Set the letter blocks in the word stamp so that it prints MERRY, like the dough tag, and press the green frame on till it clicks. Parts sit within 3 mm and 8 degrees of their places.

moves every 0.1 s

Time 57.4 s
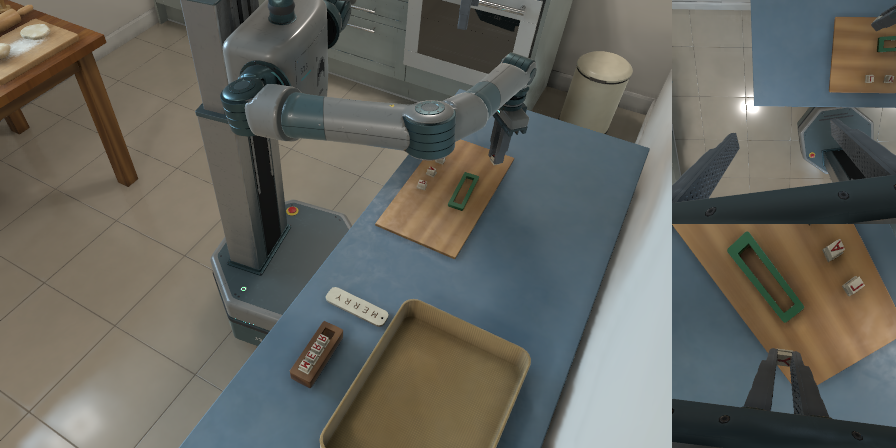C548 R603755538501600500476500597018e545681479 L590696621500600500462500407128e544624692

R456499450500526501500
R455500450500526501500
R455500449500527501500
R455499449500527501500
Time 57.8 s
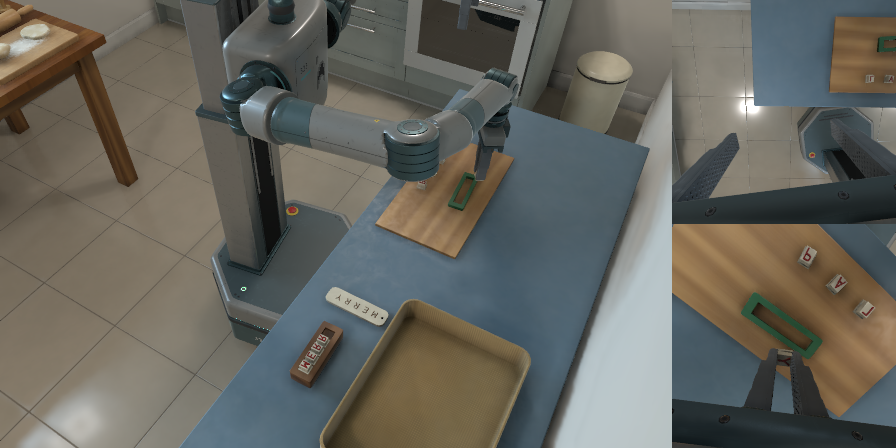C548 R590755523501600500505500600018e534679461 L590696621500600500462500407128e544624693

R455499449500527501500
R455499449500526501500
R456500449500526501500
R456499449500526501500e453496457
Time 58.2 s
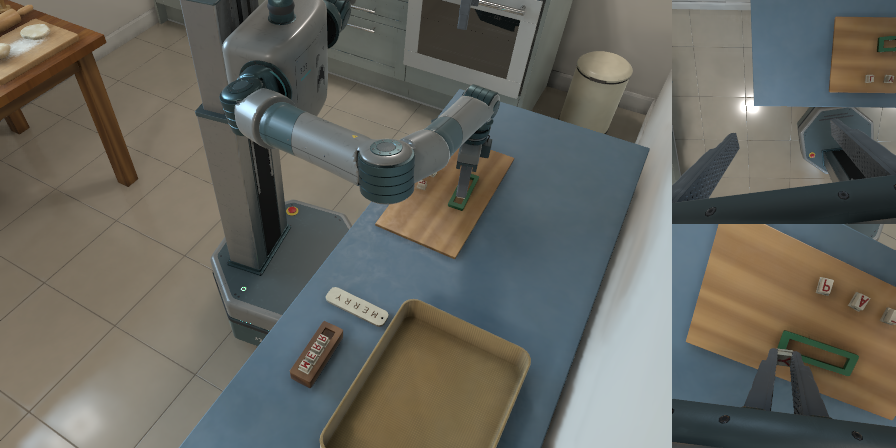C548 R578755509501600500529500596018e521678446 L590696621500600500462500407128e544624693

R456499449500527501500
R456499450500527501500
R455500450500527501500
R456499450500526500500
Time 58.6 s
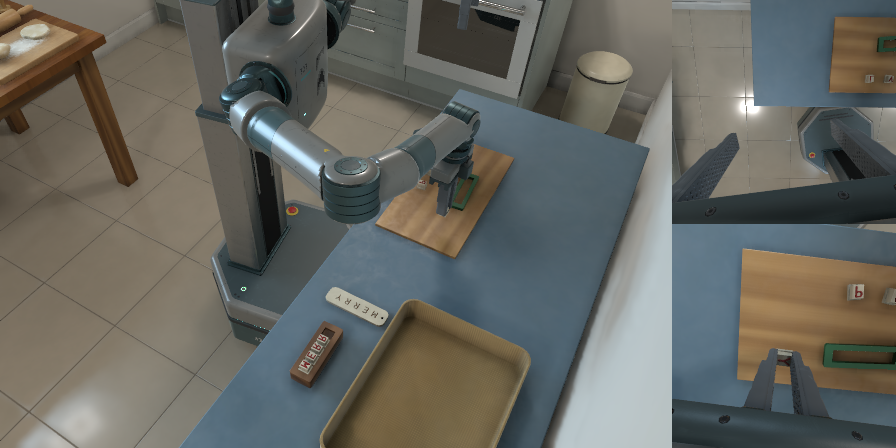C548 R562755492500600500558499581018e505677433 L590696621500600500462500407128e544624693

R456499450500526500500
R456499450500526501500e441503470
R455500450500527501500e440503474
R456500450499527501500
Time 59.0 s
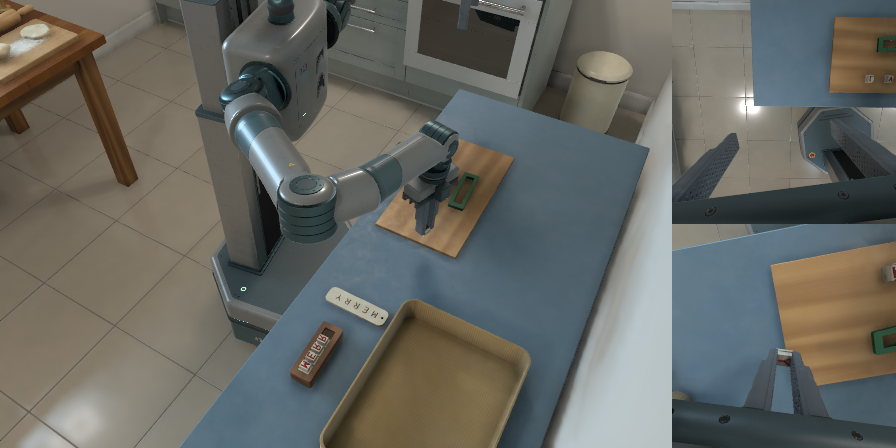C548 R549755476500600501579499561018e485678423 L590696621500600500462500407128e544624692

R456499450499527501500
R456499450499526501500
R456499450500526500500
R456499450500526500500
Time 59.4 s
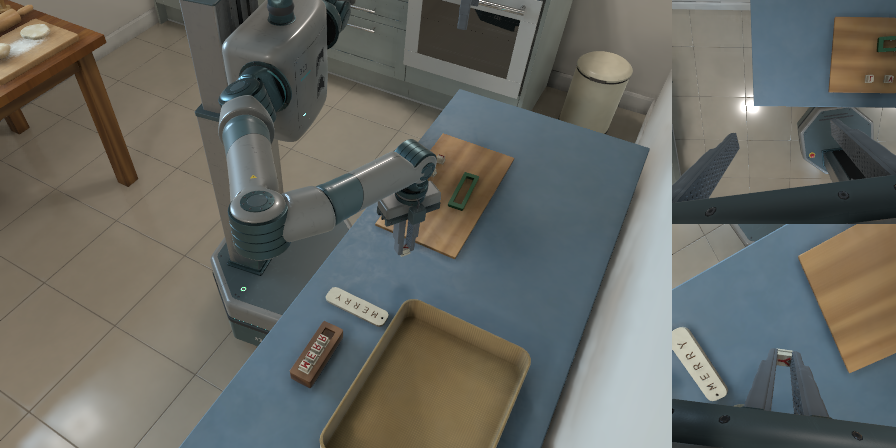C548 R535755461500600500593500537018e465681417 L590696621500600500462500407128e544624692

R456500451500526500500
R456499451500527501500e438513495
R456499451499527501500e440513498
R456499450499527501500e441513501
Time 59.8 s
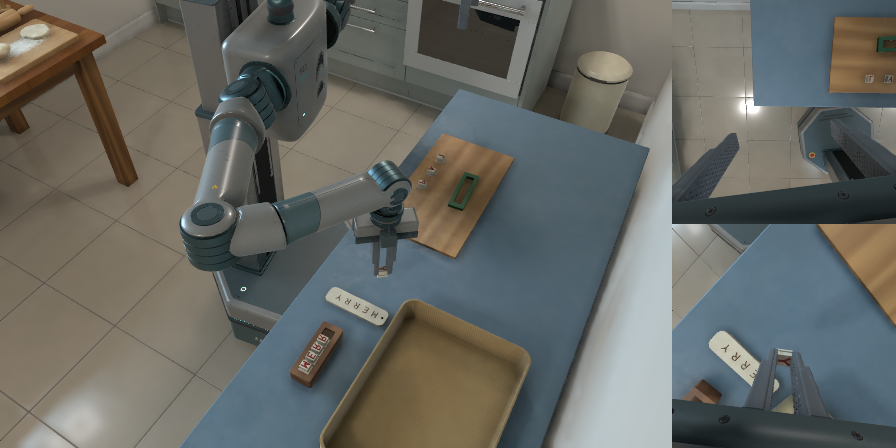C548 R522755445500600501600500508018e444686415 L590696621500600500462500407128e544624692

R456500450499526501500
R456500450500526500500
R456499451500526500500
R456500451499526500500
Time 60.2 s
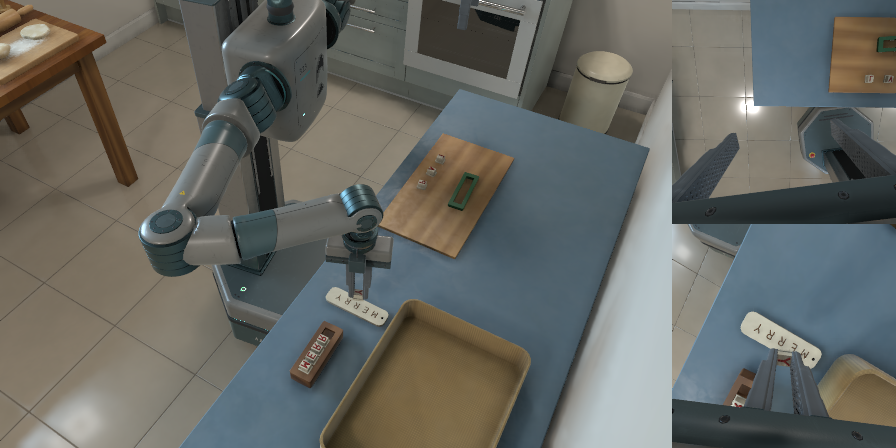C548 R508755430501600501598500480018e426692417 L590696620500600500462500407128e544624692

R457501452499526501500
R461503457499524501500
R467504463500520501500
R475504472499515501500
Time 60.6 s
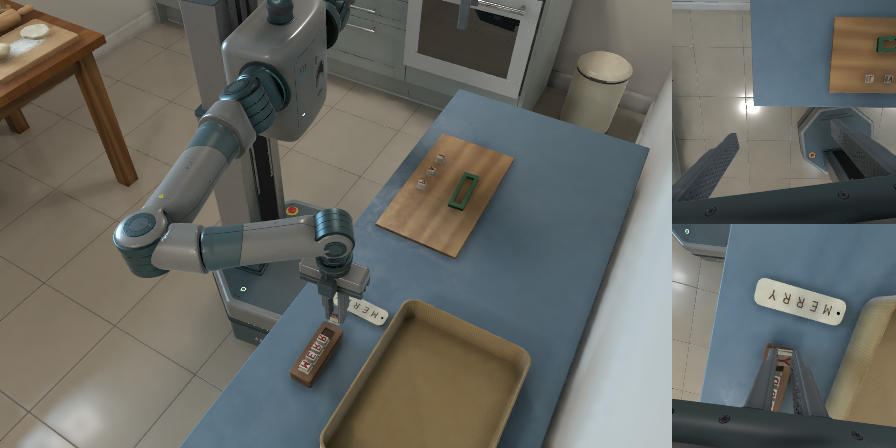C548 R497756418500600501591500459018e413697420 L590696620500600500462500407128e544624692

R482504481499510500500
R490503490499506500500
hold
R498500499
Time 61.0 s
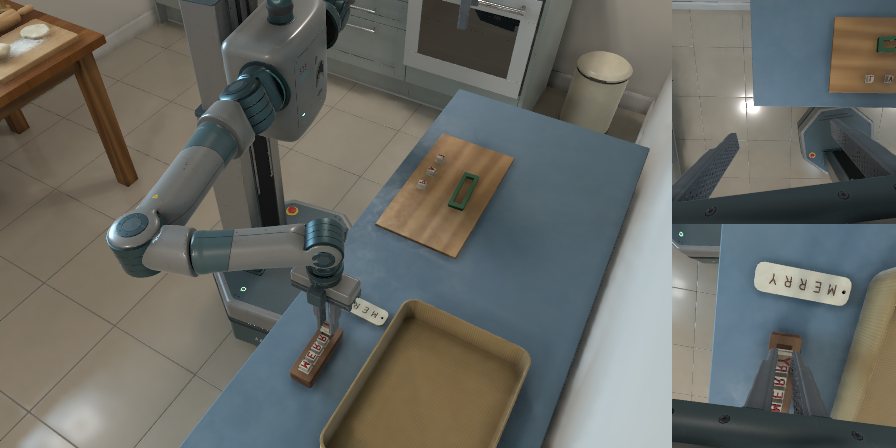C548 R493758413500600500587500450018e409698422 L590696620500600500462500407128e544624692

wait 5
R500498502
hold
hold
R500499502
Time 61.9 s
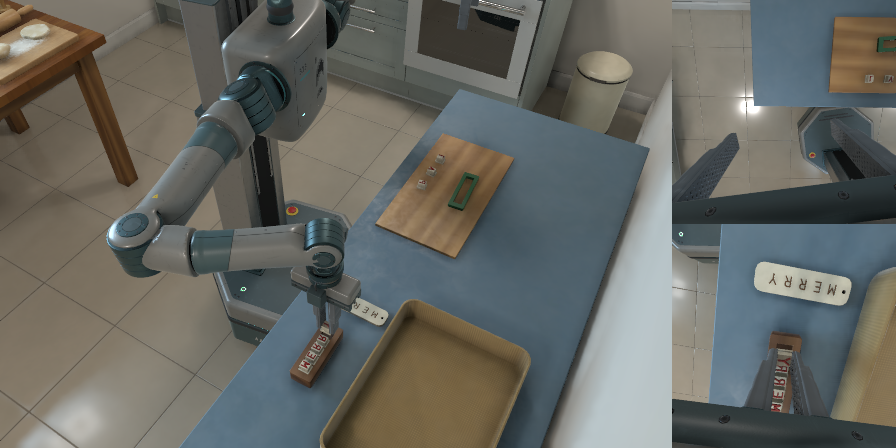C548 R493758413500600500587500450018e409698422 L590696620500600500462500407128e544624692

hold
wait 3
R500501501500501500500
R500503501
R500505501
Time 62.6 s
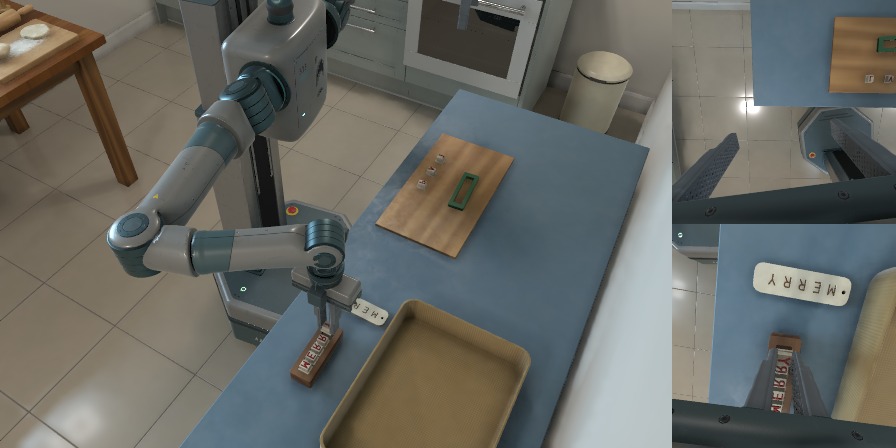C548 R493758413500600500586500450018e409698422 L590696620500600500462500407128e544624692

R500506501
R499506501
R499506501
R500506501
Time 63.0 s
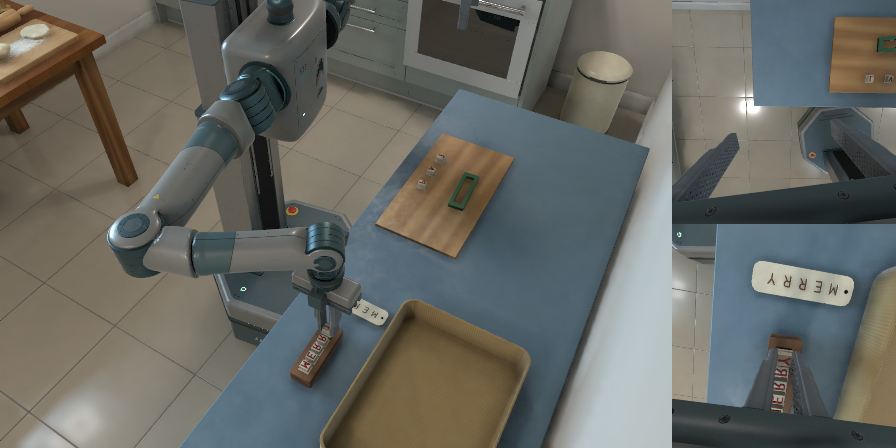C548 R493760413500600500586500450018e409699422 L590696620500600500462500407128e544624692

R500507501
R500507501
R499506501
R499505501
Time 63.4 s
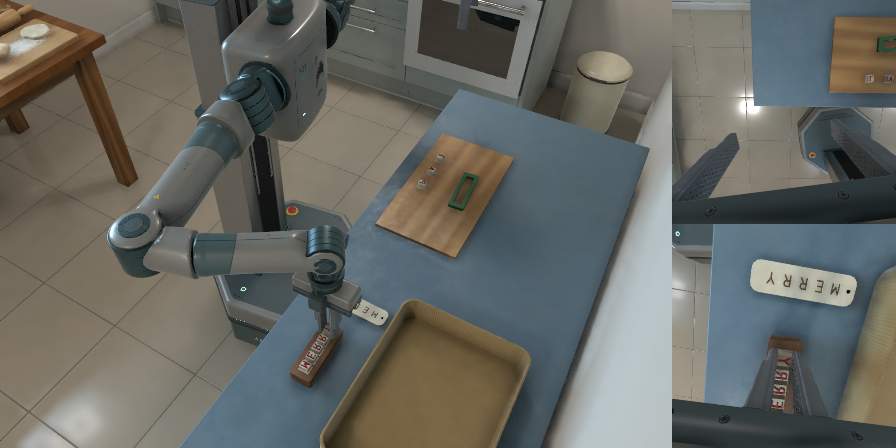C548 R493763413500600500586500450018e409699422 L590696621500600500462500407128e544624692

hold
hold
hold
R500500501500500500515
hold
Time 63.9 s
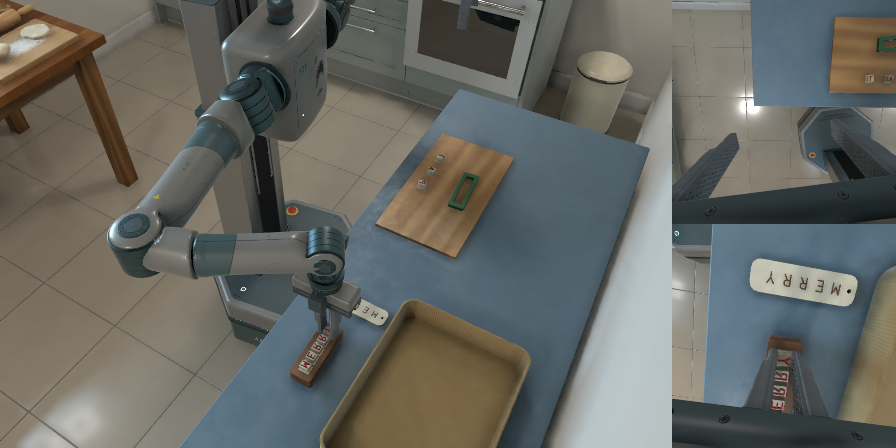C548 R493763413500600500586500450024e409699422 L590696621500600500462500407128e544624692

hold
hold
R499492501500500500526
R500480502
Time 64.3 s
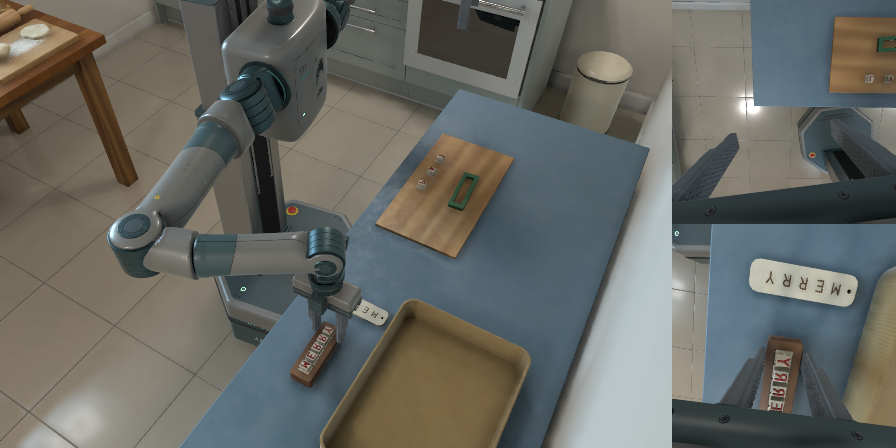C548 R493763413500600500586500450060e409699422 L590696620500600500462500407128e544624692

R503475506500496500500
R509480513500490500500
R517489524500481500500
R526495535500472500500
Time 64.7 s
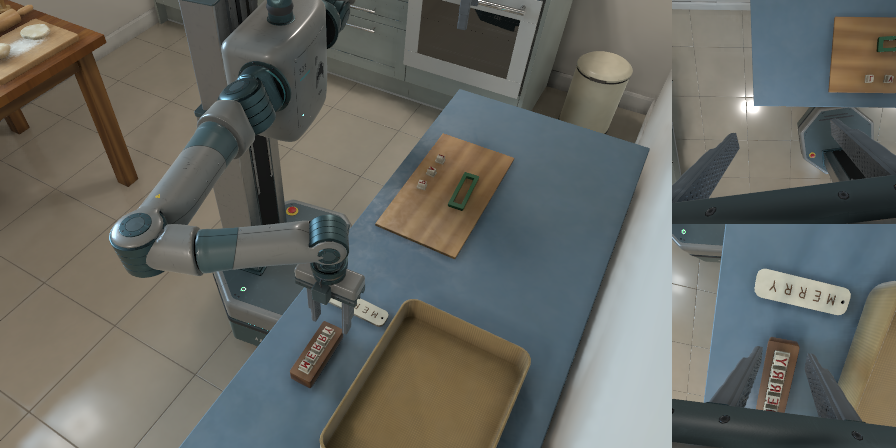C548 R496758416500600500590500457059e411697421 L590696620500600500462500407128e544624692

R534498545500464500500
R540499552500458500500e546483489
R544499557500454500500e554478489
R545498559500452500500e559477490
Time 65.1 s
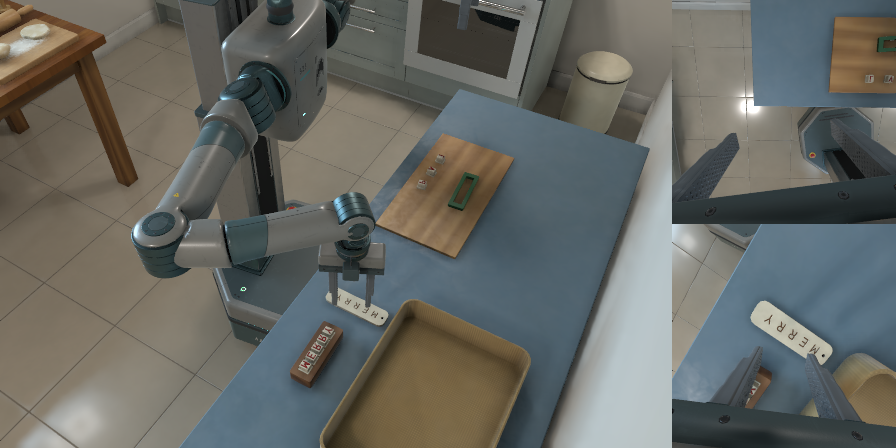C548 R508757430500600500600500497059e424693417 L590696620500600500462500407128e544624692

R545498560500452500500e565477493
R545498560501452500500
R545499560501452499500
R546500560501452499500
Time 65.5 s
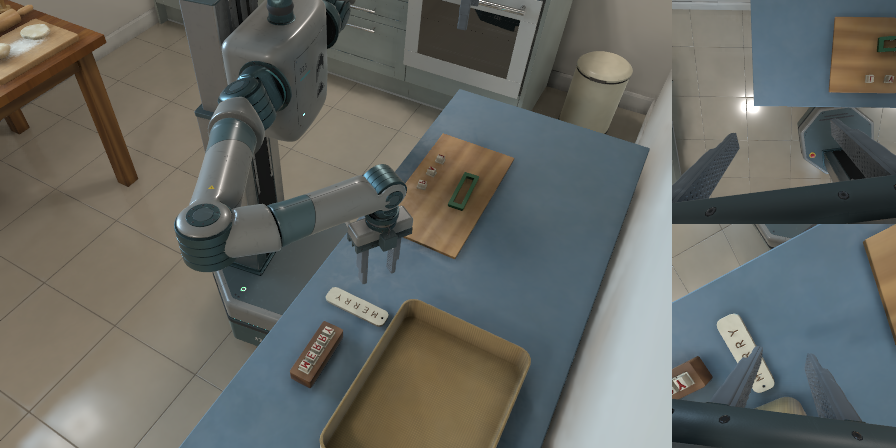C548 R522757448499600499588501548059e445686415 L590696621500600500462500407128e544624692

R545500561501451499500e575484508
R546499561501451499500e576485512
R545499561501451500500e578487517
R546499560501452500500e577489521
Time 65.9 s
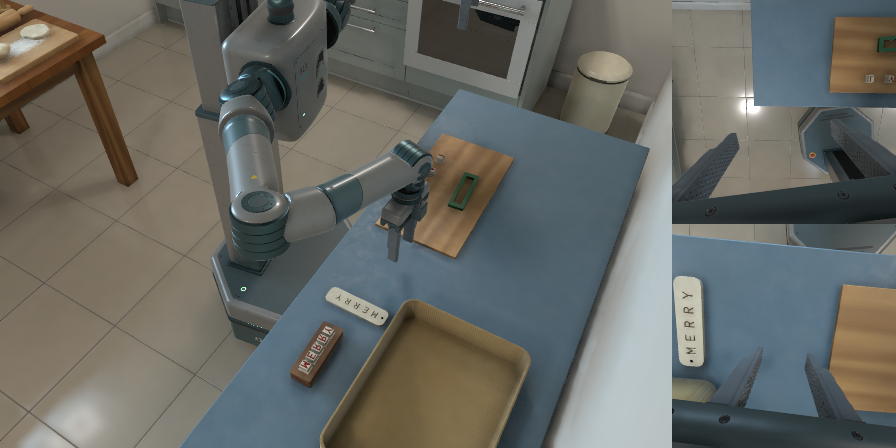C548 R535757464500600500557500582059e468681418 L590696621500600500462500407128e544624692

R546499560500452500500e576491525
R546499560501452499500e574493530
R546499560501452499500
R545499560501452499500
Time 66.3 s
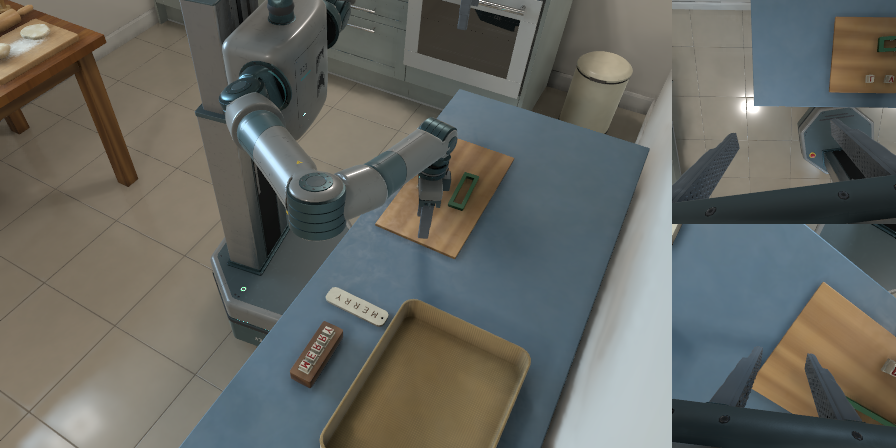C548 R552757485499600500502500600059e492678426 L590696621500600500462500407128e544624692

R545500560501451499500
R545500560500451499500
R545500560500451499500e561503546
R545501560500452499500e558504549
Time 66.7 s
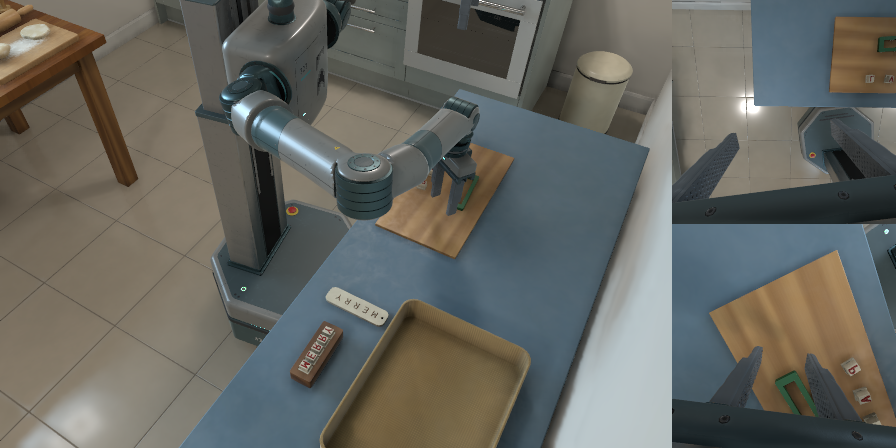C548 R567757503499600500452500587059e513679439 L590696621500600500462500407128e544624692

R542503556501455499500e551504548
R538505549501460499500e543509543
R530507539501468499500e533510535
R521509528500477499500
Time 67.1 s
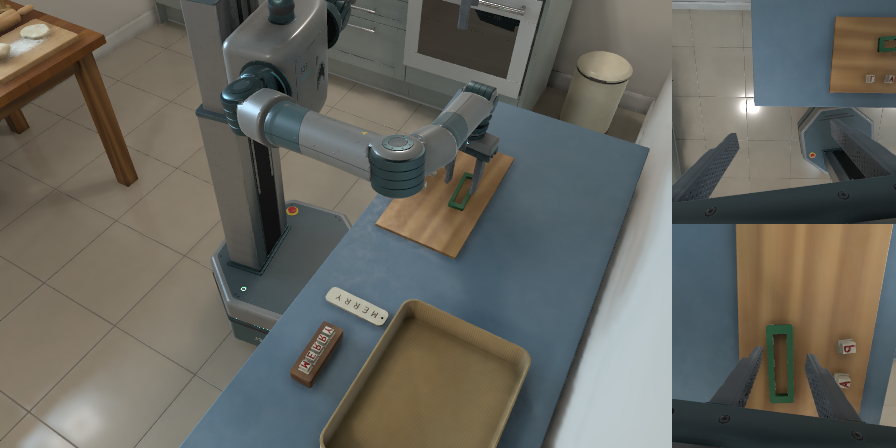C548 R580759519499600500418500558059e528680453 L590696621500600500462500407128e544624692

R513508517500485499500
R506505509
hold
hold
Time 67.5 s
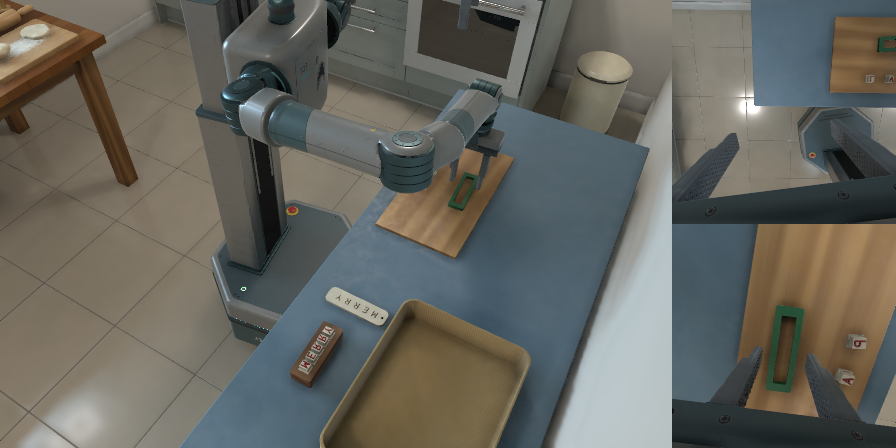C548 R583761523500600500411500547059e531682457 L590696621500600500462500407128e544624692

hold
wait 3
R498499498
hold
hold
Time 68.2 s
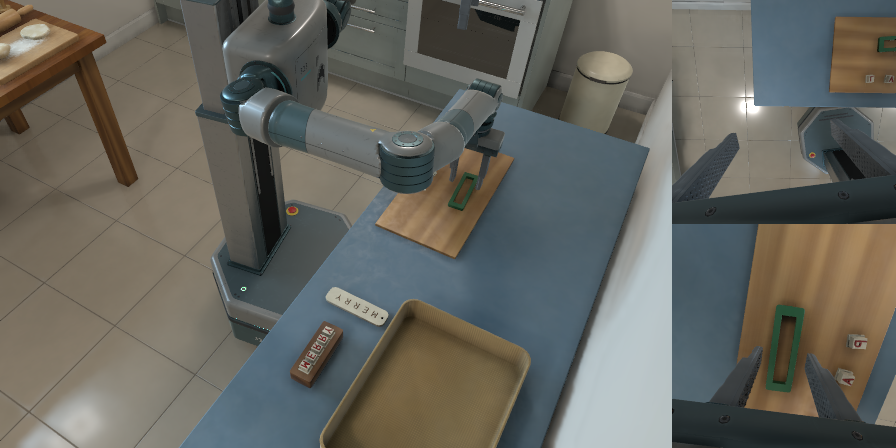C548 R583761523500600500411500546059e531682457 L590696621500600500462500407128e544624692

hold
hold
R499511499
R499521499
R499524499
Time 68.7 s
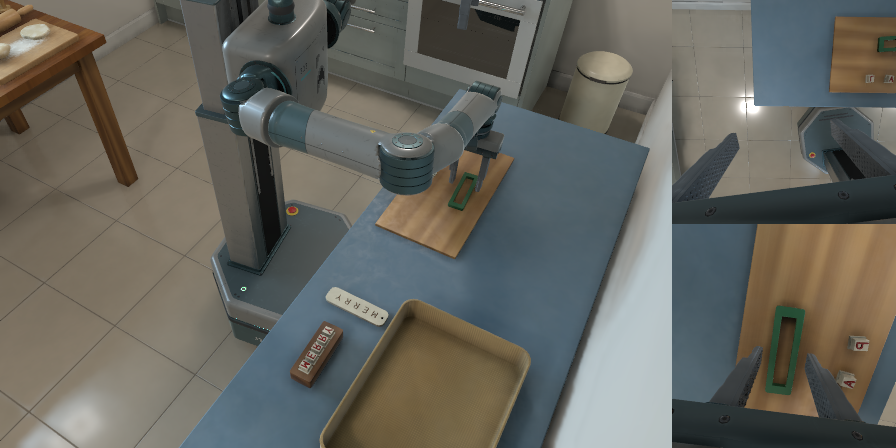C548 R583764523500600500411500546059e531684456 L590696621500600500462500407128e544624692

R499518500
hold
hold
hold
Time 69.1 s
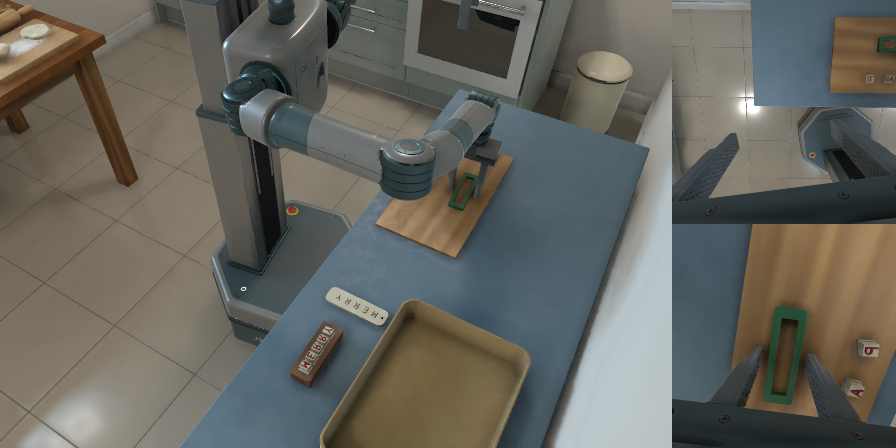C548 R583768523500600500411500546059e532687457 L590696621500600500462500407128e544624692

R499500499500500500471
hold
hold
hold
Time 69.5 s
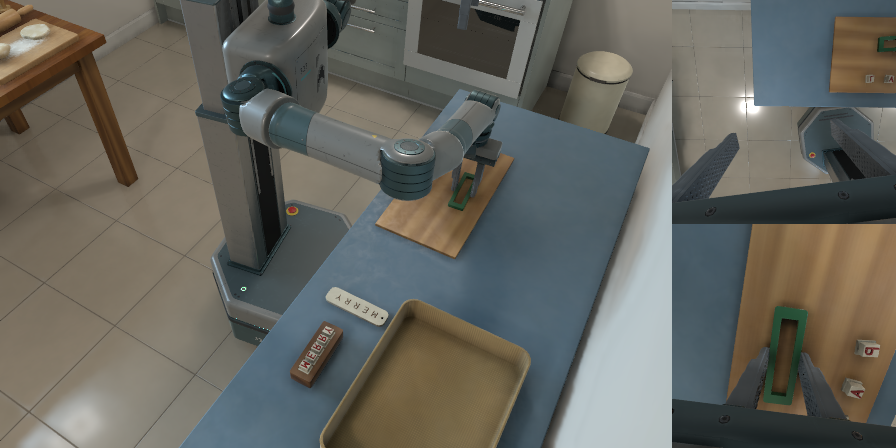C548 R583768523500600500411500546040e532687456 L590696621500600500462500407128e544624692

R499497500
R498487499
R497474497
R492463491
